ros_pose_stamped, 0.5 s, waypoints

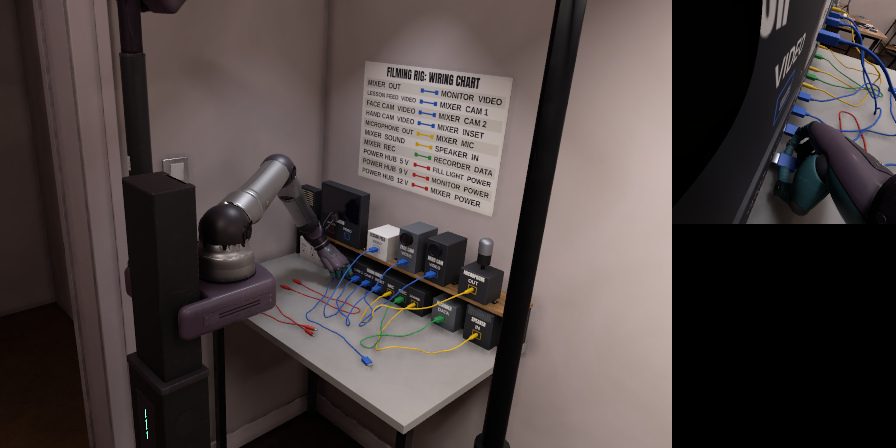R 677 225 20, 40 12 -91, 0 -99 -13, 4, tips 16 34 105, 18 63 108, 6 45 63, -10 41 58, -20 38 54. Base. Camera -591 -1022 858, 66 67 -34, 72 -69 5
pose: {position: {x: 0.6767, y: 0.2246, z: 0.0199}, orientation: {x: -0.977, y: 0.013, z: -0.204, w: 0.064}}
gripper: {position: 0.0043}
thumb: {thumb_x: 0.0164, thumb_y: 0.0342, thumb_z: 0.1052}
index: {index_x: 0.0182, index_y: 0.0625, index_z: 0.1075}
middle: {middle_x: 0.0061, middle_y: 0.0445, middle_z: 0.0630}
ring: {ring_x: -0.0102, ring_y: 0.0413, ring_z: 0.0575}
little: {little_x: -0.0204, little_y: 0.0381, little_z: 0.0543}
base: {forward: 0.0000, left: 0.0000, turn_left: 0.000}

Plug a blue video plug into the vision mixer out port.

pose: {position: {x: 0.6795, y: 0.2234, z: 0.0205}, orientation: {x: -0.976, y: 0.014, z: -0.207, w: 0.065}}
gripper: {position: 0.0000}
thumb: {thumb_x: 0.0216, thumb_y: 0.0587, thumb_z: 0.0882}
index: {index_x: 0.0239, index_y: 0.0344, index_z: 0.0884}
middle: {middle_x: 0.0061, middle_y: 0.0440, middle_z: 0.0633}
ring: {ring_x: -0.0100, ring_y: 0.0415, ring_z: 0.0571}
little: {little_x: -0.0195, little_y: 0.0380, little_z: 0.0546}
base: {forward: 0.0000, left: 0.0001, turn_left: 0.000}
